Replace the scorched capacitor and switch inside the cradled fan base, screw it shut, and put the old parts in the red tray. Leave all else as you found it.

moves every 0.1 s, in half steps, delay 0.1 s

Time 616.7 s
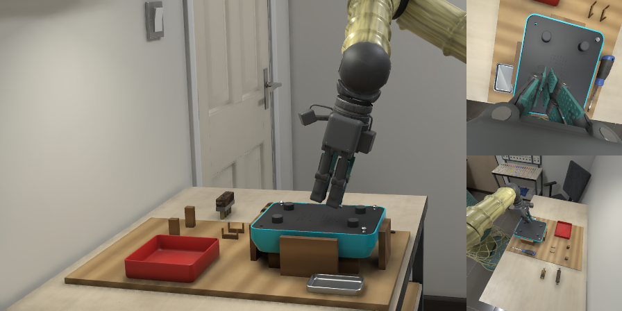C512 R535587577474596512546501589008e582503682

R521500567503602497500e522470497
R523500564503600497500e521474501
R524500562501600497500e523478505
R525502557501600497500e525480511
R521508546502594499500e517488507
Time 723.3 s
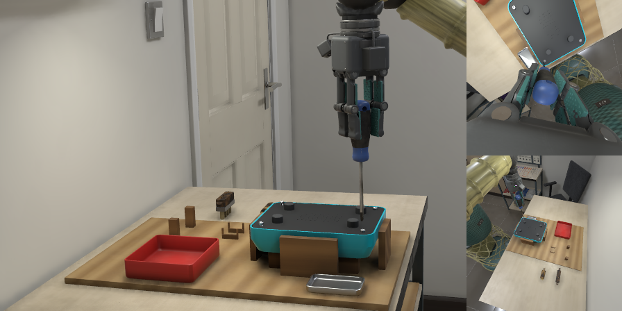C512 R547554561500600500586500551031e583497675

R500498500500390500500e466556507
R500498500500392500500e470554503
R502498499500392500500e471552501
R502498499500392500500e471554501
R500498500500392500500
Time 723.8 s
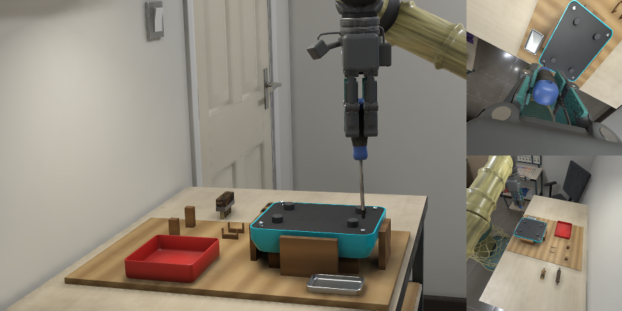C512 R547554561500600500510500599031e574512677

R497498499500394500500e472554497
R499498498500422500500
R500502500500464500500
R502500499
hold
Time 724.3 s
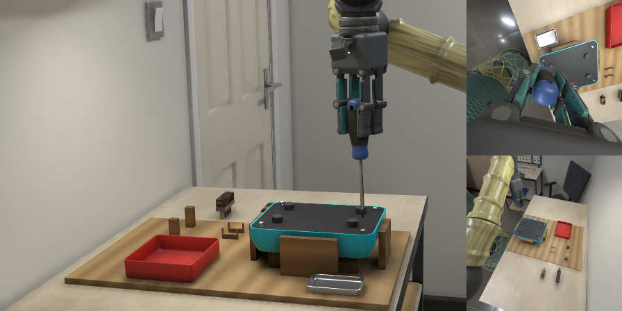C512 R547554561500600500438500579031e568523676

hold
R500504500
R502512499e508488504
R502516499e511484507
R500516500e511484507
